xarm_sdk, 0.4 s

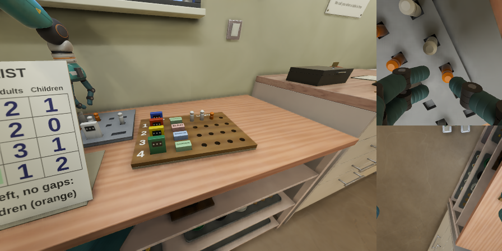R 318 -192 1294, 0 0 -100, 0 100 0, 126, tips 0 -75 146, 12 74 147, -12 74 147. L 207 701 880, 0 -1 -100, 83 55 0, 21, tips 0 19 145, 12 -18 146, -12 -19 147. Base. Head 46 30. Camera 171 65 1060, 60 62 -51, 72 -70 0
right.set_servo_cartesian([318.2, -192.0, 1293.9, -180.0, 0.0, 180.0])
right.set_gripper_position(850)
right.move_thumb(0.0, -74.9, 145.6)
right.move_index(11.5, 73.6, 146.7)
right.move_middle(-11.5, 73.6, 146.7)
left.set_servo_cartesian([207.4, 701.3, 879.7, 180.0, 0.4, 123.6])
left.set_gripper_position(139)
left.move_thumb(0.0, 19.3, 145.1)
left.move_index(11.5, -18.3, 146.1)
left.move_middle(-11.5, -18.6, 146.5)
base.move(0.0, 0.0, 0.0)
head.move(45.9, 30.5)

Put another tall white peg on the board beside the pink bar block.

right.set_servo_cartesian([318.2, -191.9, 1293.9, -179.9, 0.0, 180.0])
left.set_servo_cartesian([182.1, 723.4, 869.3, 180.1, -0.1, 124.1])
left.move_thumb(0.0, 18.9, 145.1)
left.move_index(11.5, -18.4, 146.0)
left.move_middle(-11.5, -18.7, 146.5)
base.move(-0.1, 0.0, 0.0)
